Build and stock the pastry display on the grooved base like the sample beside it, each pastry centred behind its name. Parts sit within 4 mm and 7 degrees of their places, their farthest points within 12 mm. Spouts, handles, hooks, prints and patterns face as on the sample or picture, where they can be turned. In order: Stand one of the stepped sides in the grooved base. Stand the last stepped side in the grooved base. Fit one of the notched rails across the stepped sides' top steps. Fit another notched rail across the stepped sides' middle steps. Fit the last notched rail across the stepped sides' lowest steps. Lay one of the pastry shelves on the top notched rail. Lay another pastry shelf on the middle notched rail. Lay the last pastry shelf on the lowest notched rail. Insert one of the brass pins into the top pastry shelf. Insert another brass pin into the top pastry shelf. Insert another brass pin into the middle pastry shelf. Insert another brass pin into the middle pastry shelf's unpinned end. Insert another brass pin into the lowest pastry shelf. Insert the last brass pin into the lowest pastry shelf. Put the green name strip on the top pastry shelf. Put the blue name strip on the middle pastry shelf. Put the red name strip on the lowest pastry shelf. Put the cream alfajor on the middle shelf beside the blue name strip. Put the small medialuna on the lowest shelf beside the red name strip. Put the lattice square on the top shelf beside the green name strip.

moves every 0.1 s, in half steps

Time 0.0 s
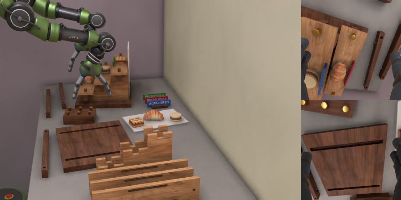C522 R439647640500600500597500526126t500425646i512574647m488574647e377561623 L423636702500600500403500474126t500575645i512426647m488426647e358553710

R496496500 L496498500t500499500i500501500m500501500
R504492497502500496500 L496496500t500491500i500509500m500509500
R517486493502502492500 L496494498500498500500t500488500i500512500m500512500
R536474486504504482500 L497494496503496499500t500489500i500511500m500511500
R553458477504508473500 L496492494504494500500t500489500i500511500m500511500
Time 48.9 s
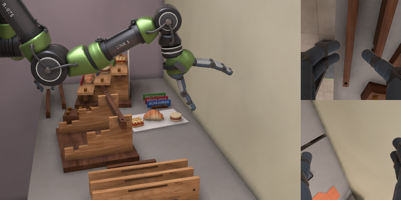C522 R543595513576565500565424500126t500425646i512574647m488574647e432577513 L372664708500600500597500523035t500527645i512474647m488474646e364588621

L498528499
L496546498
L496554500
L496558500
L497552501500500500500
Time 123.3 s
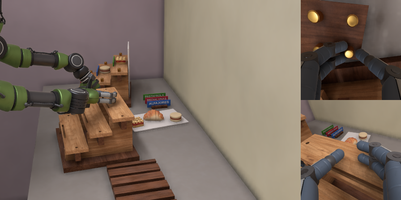C522 R461636608566526571573500432020t500480645i512518647m488518647e378587505 L433673655496600500600504501012t500515645i512487647m488487647e350586611

Lt500496500i500505500m500505500
Lt500496500i500505500m500505500
Lt500497499i500503499m500503499
Lt500489495i500509496m500509496
L498498499t500481490i500515493m500514493
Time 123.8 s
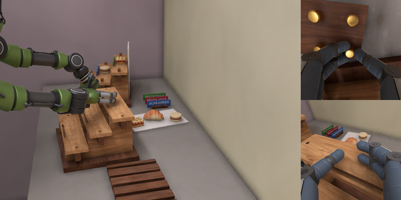C522 R461636608566526571573500432020t500480645i512518647m488518647e378587505 L433673655496600500600504501005t500513645i512490647m488490647e350586611

L498486499t500479489i500516492m500516492
L498470499i500517492
L498454499m500516493
L500446500m500515493
L500440500
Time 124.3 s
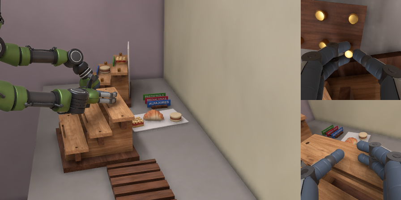C522 R461636608566526571573500432020t500480645i512518647m488518647e378587505 L433667655496600500600504501002t500511644i512491646m488492646e348586610

L504436502
L514422509503500499500
L525408517503502499500
L542392514503506499500
L555386507502510501500
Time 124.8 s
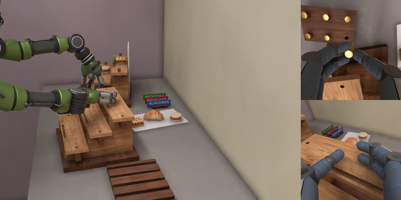C522 R461636608566526571573500432020t500480645i512518647m488518647e378587505 L437650658496600501600504500002t500510644i512491646m488492646e349586611

L563384490502514501500
L563384475501516503500
L561390456500520504500t500482491i500518491
L555400442499520506500
L545438426498522508500
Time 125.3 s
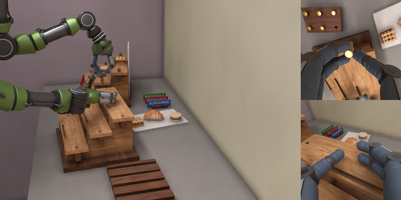C522 R461636608566526571573500432020t500480645i512518647m488518647e378587505 L450626652494600503599506488002t500511644i512491646m488492646e359588618

L532478420497520510500
L517512437497516510500
L508528461
L501524485
hold
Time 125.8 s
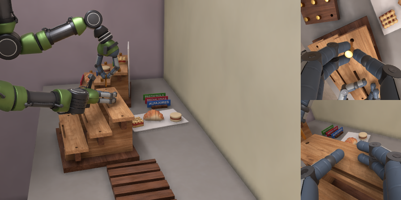C522 R461636608566526571573500432020t500480645i512518647m488518647e378587504 L455626641489599503597512478002t500511644i512491646m488492646e363588620

hold
hold
hold
L497506501501500498500
L497514501
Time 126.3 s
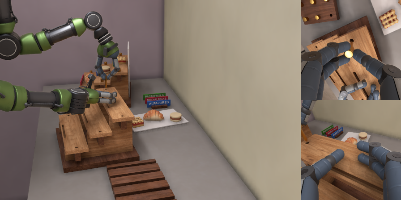C522 R461636608566526571573500432020t500480645i512518647m488518647e378587505 L455628641489599503597511478002t500511644i512491646m488492646e363588620

L497522501
L498526499501500498500
L500528500
L499528497
R498502499 L499526497
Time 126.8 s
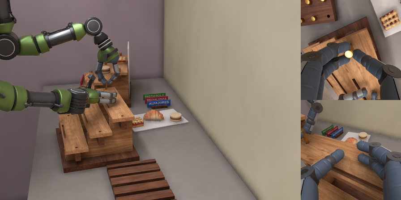C522 R461636608566526571573500432020t500480645i512518647m488518647e378587505 L455633641490599503597510478002t500511644i512491646m488492646e361588620

R498504499 L498526499
R498504499 L498528499
L498530499
L498530499
L498526499
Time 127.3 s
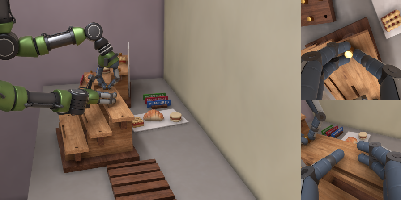C522 R461637608566526571573500432020t500480645i512518647m488518647e378587505 L455638641490599503597510478002t500510644i512491646m488492646e361588619

L496520498
L496518500t500482491i500517493
R500498500 L496508500
R502496501 L496500500
L496498500
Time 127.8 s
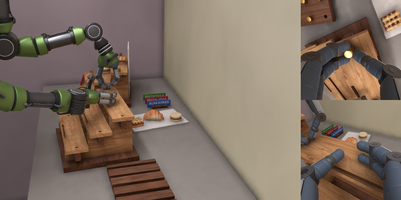C522 R461637608566526571573500432020t500480645i512518647m488518647e378587505 L455638641490599503597510478002t500510643i512490646m488492646e361588619

R500496500
hold
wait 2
L498500499
Lt500490496i500509497m500508497
Lt500501500i500501500m500501500
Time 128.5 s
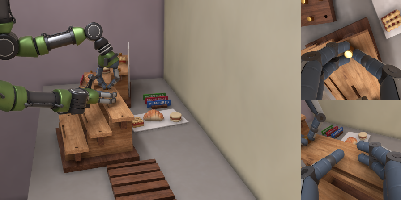C522 R461636608566526571573500432020t500480645i512518647m488518647e378587505 L455638641490599503597510478002t500510644i512490646m488492646e361588619

Lt500502500i500499500m500499500
Lt500502500i500497500m500497500
Lt500503500i500496500m500496500
Lt500508500i500491499m500489500
Lt500511501i500490499m500488500
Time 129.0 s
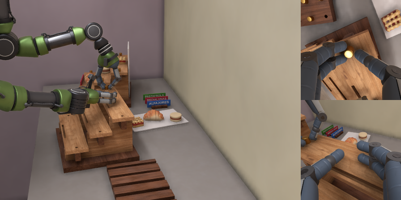C522 R461636608566526571573500432020t500480645i512518647m488518647e378587505 L455638641490599503597510478015t500516643i512483646m488485646e361588619

Lt500512502i500493500
Lt500511502i500497501m500496501
Lt500509502i500500501
Lt500508502
L498500499i500501500m500501500
L498498499t500506502
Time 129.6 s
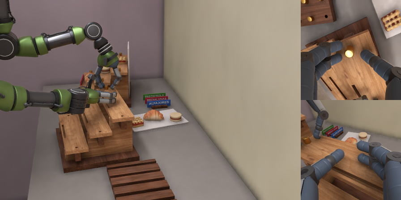C522 R461636608566526571573500432020t500480645i512518647m488518647e378587505 L455637641491600503597510478029t500525645i512479647m488479647e361588619

L500496500
hold
Lt500503501
L498498499t500501501
Lt500500501
Lt500499501
Lt500498500
L498498499i500499500m500499500
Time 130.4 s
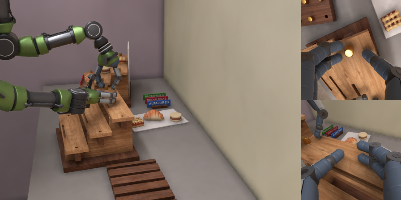C522 R461636608566526571573500432020t500480645i512518647m488518647e378587505 L455637641490599503597510478031t500527647i512479647m488479647e361588619

L498484499t500498499
L496466500502502501500
L481446506504510497500t500497499
L461440516506518496500
L437458534510530498500
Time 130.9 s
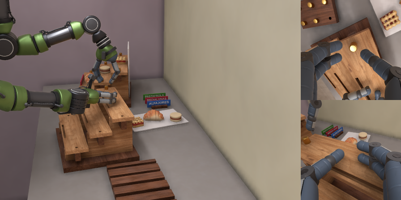C522 R461637608566526571573500432020t500480645i512518647m488518647e378587505 L453630642492600505596509474029t500524646i512478647m488478647e359588619

L422488546511538501500
L418522554509544504500
L422544555507544508500
L426558546504546506500
L429560536502546505500
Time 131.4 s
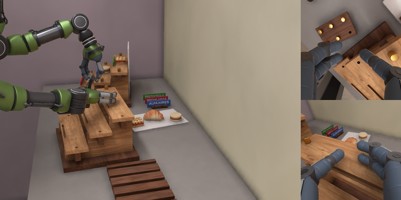C522 R461636608566526571573500432020t500480645i512518647m488518647e378587505 L437633653492599513583514447028t500523646i512478647m488478647e352587613

L430564521497546501500
R498498499 L433568510494546499500
L439582497489546499500
L449594491486542497500
L465606490485536499500
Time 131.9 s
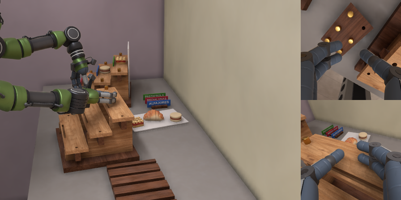C522 R461636608566526571573500432020t500480645i512518647m488518647e378587505 L423650655496599510561510421028t500523646i512478647m488478647e349586608

L479608492486526497500
L490596497491516500500
L494578499
L496558500
L497542501
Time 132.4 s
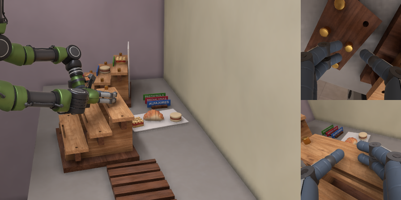C522 R461636608566526571573500432020t500480645i512518647m488518647e378587505 L421669654497600504551504414028t500523646i512478647m488478647e354587610

L497524501
hold
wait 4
L499500497
hold
hold
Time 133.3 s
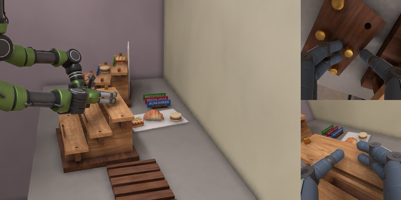C522 R461636608566526571573500432020t500480645i512518647m488518647e378587505 L421673654497600504551505414028t500523646i512478647m488478647e355587611

L499498497
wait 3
L497502501t500495500i500505500m500505500
L495504502i500506500
L495504502501500498500t500495500i500506500m500505500
Lt500495500i500506500m500505500
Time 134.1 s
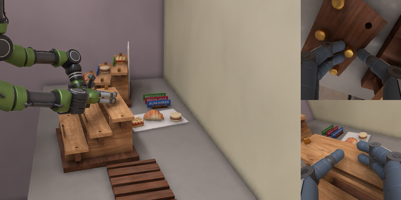C522 R461636608566526571573500432020t500480645i512518647m488518647e378587505 L420673654498600504551505414019t500519646i512483647m488483647e355587611

L498500499t500495500i500506500m500505500
Lt500495500i500506500m500505500
Lt500495500i500506500m500506500
Lt500497500i500503500m500506500
Lt500500499i500501499m500503499
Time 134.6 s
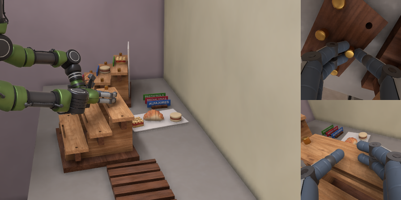C522 R461636608566526571573500432020t500480645i512518647m488518647e378587505 L420673654498600504551505414007t500513646i512489648m488489647e354587611

Lt500491496i500508496m500506497
Lt500483492i500514494m500511495
L498496499t500483492m500511495
L498484499t500485493
L498468499
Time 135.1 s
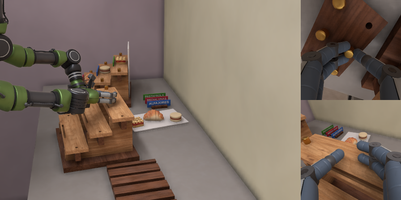C522 R461636608566526571573500432020t500480645i512518647m488518647e378587505 L420673654498600504551505414003t500511645i512490647m488490646e354587610

L498454499
L500446500
L504440500500502500500
L512438503t500484492i500515493m500513494
L535432515501506498500t500482491i500516492m500514493
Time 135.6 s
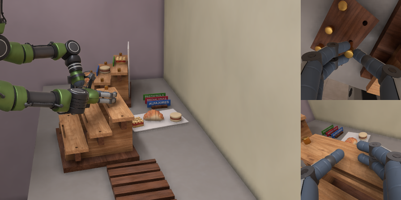C522 R461636608566526571573500432020t500480645i512518647m488518647e378587505 L421662655498600504550505414003t500511644i512490647m488491646e353586609

L558426528503508495500t500480490i500518491m500516492
L582420538504510491500i500518492
L592418540507510490500m500515493
L602418537508512488500
L605420527511514487500
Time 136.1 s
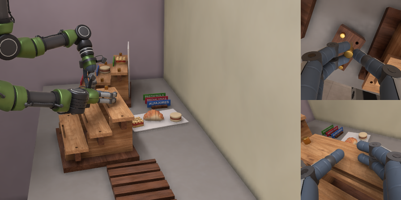C522 R461636608566526571573500432020t500480645i512518647m488518647e378587505 L438645662504600508545505411002t500510644i512491647m488491646e361588618

L610422511509516486500
L610426494508518488500
L611434468507520490500
L606444443506522492500t500486494i500514494m500511495
L596456418504524493500t500487494m500510495
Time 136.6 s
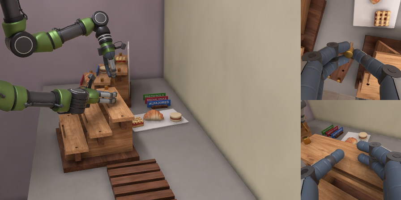C522 R461636608566526571573500432020t500480645i512518647m488518647e378587504 L462631660513598513533508406002t500510644i512490647m488491646e375587626

L582464400502524496500
L565472385501524498500t500486493m500511495
L552476374500524500500t500484492i500516492m500513494
L542478369499526502500t500482491i500518492m500514494
L534476367499526502500t500481490i500519491m500515493
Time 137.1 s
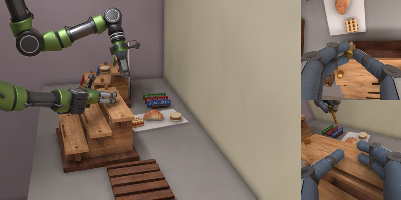C522 R461636608566526571573500432020t500480645i512518647m488518647e378587504 L476625639516598512517509402002t500510644i512490647m488491646e383586625

L526476366501526503500
L522476364501524503500
L517480364502524505500
L516484363501524507500
L509490362500524509500
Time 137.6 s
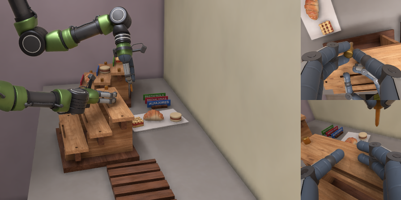C522 R461636608566526571573500432020t500480645i512518647m488518647e378587504 L482620607515598510497511401002t500510644i512491647m488491646e390584620

L500496362501522512500
L487504362502520514500
L476510366502520514500
L468516380502516514500
L463520397500512513500
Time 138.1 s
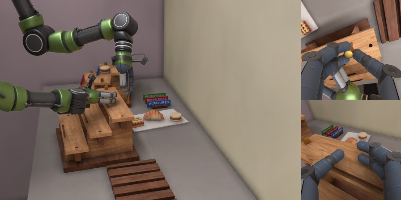C522 R461636608566526571573500432020t500480645i512518647m488518647e378587504 L479622578506599511481512403002t500510644i512491647m488491646e397582611

L473526433500506509500
L482530464500504504500
L492524489
hold
hold
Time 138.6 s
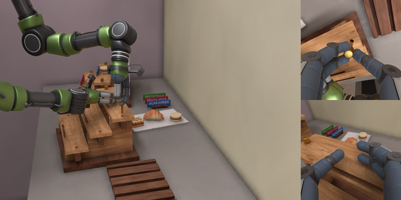C522 R461636608566526571573500432020t500480645i512518647m488518647e378587504 L476627569502599511477511403002t500510644i512491647m488491646e398581609

L497500501
hold
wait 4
L496498503
Lt500482491i500519490
hold
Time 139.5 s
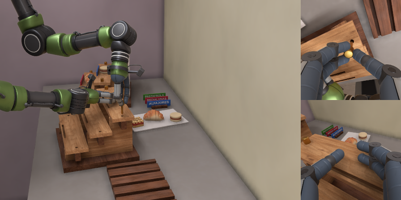C522 R461636608566526571573500432020t500480645i512518647m488518647e378587504 L475627569503599511477511403002t500510644i512491647m488491646e397581609

hold
L500506500498500499500
L500512500497498496500
L499520502
L497524501
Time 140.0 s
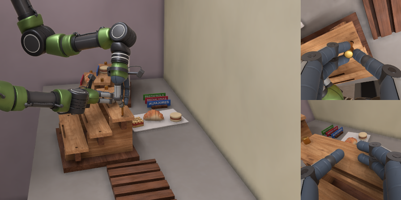C522 R461636608566526571573500432020t500480645i512518647m488518647e378587504 L476629569504599510478511403002t500510644i512491646m488491646e396582609

L497526501
L497528501
R497502501 L498528499
R497504501 L497528501
R497504501 L497528501
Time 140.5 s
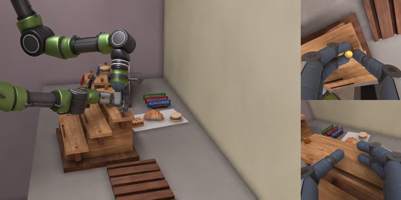C522 R461637608566526571573500432020t500480645i512518647m488518647e378587505 L476635569504599510478510403002t500510644i512491646m488491646e396582609

L497530501
L497530501
L497528501
L497520501
L497518501t500481490i500517492
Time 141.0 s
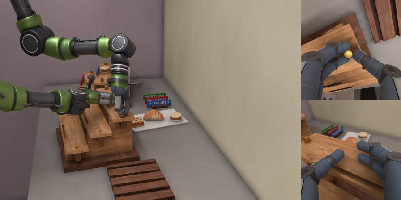C522 R461637608566526571573500432021t500480645i512518647m488518647e378587505 L476638569504599510478510403002t500509644i512490646m488491646e396582609

R503498499 L499508502
R503496499 L498498504
L498496504
hold
R497496501
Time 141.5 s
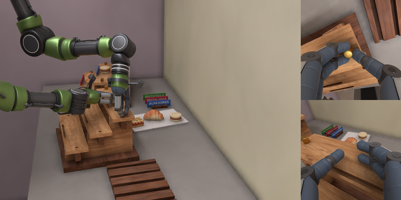C522 R462637608566526571573500432021t500480645i512518647m488518647e378587505 L476638569504599510478510403002t500509644i512490646m488491646e396582609

L497498501
Lt500486494i500514495m500511496
Lt500487495i500513495m500510496
hold
Lt500490496i500510496m500508497
Lt500496498i500504499m500503499
Lt500501500i500499500m500499500
Lt500502500i500498500m500498500
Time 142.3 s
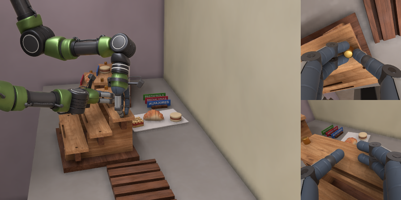C522 R461636608566526571573500432021t500480645i512518647m488518647e378587505 L476638570504599510478510403005t500511645i512489647m488489646e396582609

Lt500503500i500497500m500497500
Lt500504500i500496500m500496500
Lt500509501i500491500m500491500
Lt500511501i500491499m500491500
Lt500511501i500495499m500494500
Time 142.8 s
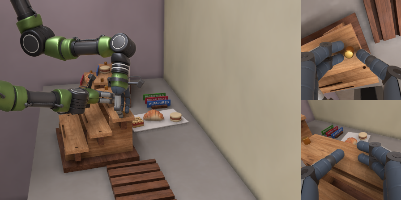C522 R461636608566526571573500432021t500480645i512518647m488518647e378587505 L476638570504599510478510403022t500519645i512480647m488480646e396582609

Lt500510501i500499500m500498500
Lt500505501
Lt500498500m500501500
L497496501t500495500
L497494501
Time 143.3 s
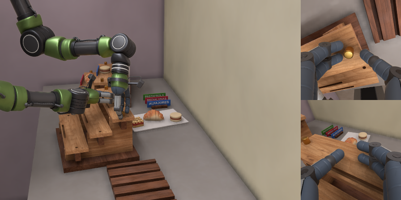C522 R462636608566526571573500432021t500480645i512518647m488518647e378587505 L476638570504599510478510403026t500523645i512479647m488480646e396582609

L497492501
hold
hold
hold
R496486500 L498482499t500501500i500499500m500498500
R492472498 L496464503
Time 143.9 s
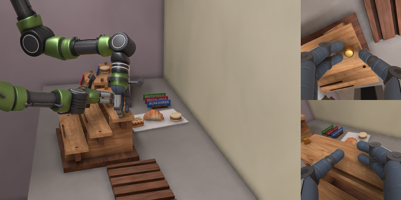C522 R461636608566526571573500432021t500480645i512518647m488518647e378587504 L476637570504599510478510403025t500521645i512479647m488480646e396582609

R475458492503500499500 L496442518499498493500
R454454484 L493428541499496488500t500501500
R425476477505500498500 L493420570499494479500
R406504474 L491416591498492472500
R410544474501500498500 L488420607499490470500
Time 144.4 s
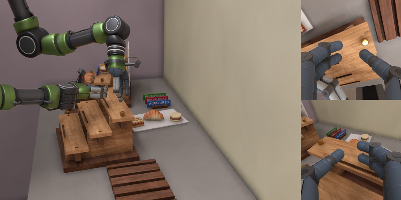C522 R451630604566524571573501432021t500480645i512518647m488518647e371585496 L475622579514599509482511402027t500523645i512479647m488478646e389584614

R428568478497500501500 L482426614501490470500
R453576486 L473438618504490473500
R474570494497500501500 L464452620507490477500
R489556499497500501500 L450472620508490484500
R496542500 L440488618508490488500
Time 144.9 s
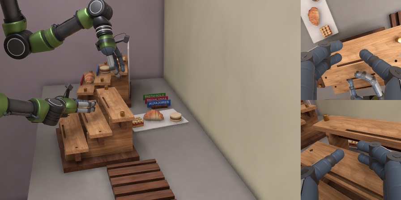C522 R441644602566525571573500432021t500480645i512518647m488518647e371585493 L470609604532594512492516402027t500523645i512479647m488478646e374587620

R496530500 L428508612507490495500
R498520499 L420522605506490501500
R498512499 L413538596505490504500
R498506499 L411548588503492508500
R498502499 L407560577501494512500
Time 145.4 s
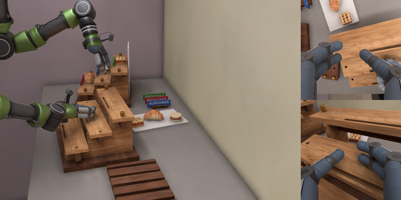C522 R441649602566526571573500432021t500480645i512518647m488518647e373585495 L454615627531593517499519402027t500523645i512479647m488478646e357588619

L404566569497494514500
L404572560497494516500
L404578555493494519500
L409584554494496522500
L413590551494496522500
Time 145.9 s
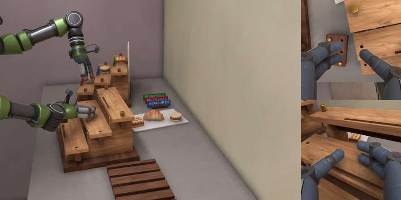C522 R441649602566526571573500432021t500480645i512518647m488518647e373585495 L433630641519597515500515401027t500523645i512479647m488478646e347586611

L416594548493498523500
L416596544491498522500
L416596539489498522500
L415596537490496520500
L426598533491496514500
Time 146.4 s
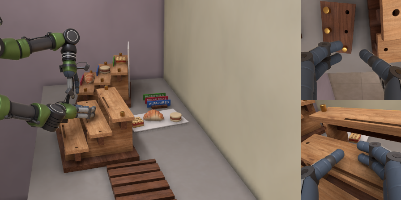C522 R441649602566526571573500432021t500480645i512518647m488518647e373585495 L415651650504600508500508400027t500523645i512479647m488478646e349586607

L441596529494498508500
L464586520
L482572509
L496558505
L499544502500500500500
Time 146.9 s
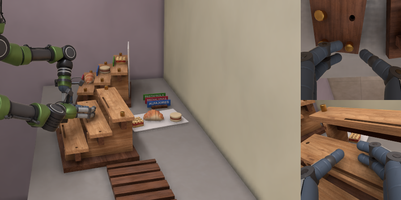C522 R441649602566526571573500432021t500480645i512518647m488518647e373585495 L408669654500600505501505400027t500523645i512479647m488478646e353586607

L499526502
L498512499
hold
hold
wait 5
L500502500t500495500i500506500m500505500
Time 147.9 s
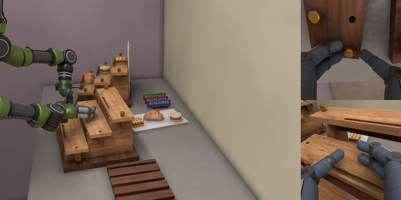C522 R441649602566526571573500432021t500480645i512518647m488518647e373585495 L408672654500600504501504400027t500523645i512479647m488478646e354587608

L498504499
Lt500495500i500506500
Lt500495500i500506500m500505500
Lt500495500i500506500m500505500
Lt500495500i500506500m500505500
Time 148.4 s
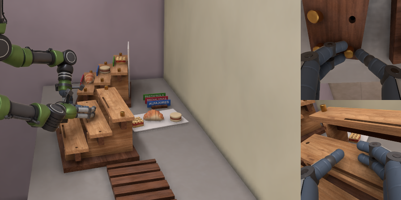C522 R441649602566526571573500432021t500480645i512518647m488518647e373585495 L407673654500600504501504400012t500515645i512487647m488485647e354587608

Lt500495500i500506500m500505500
Lt500497500i500503499m500505500
Lt500499500m500501500
Lt500491495i500508496m500506497
Lt500483491i500514494m500512494
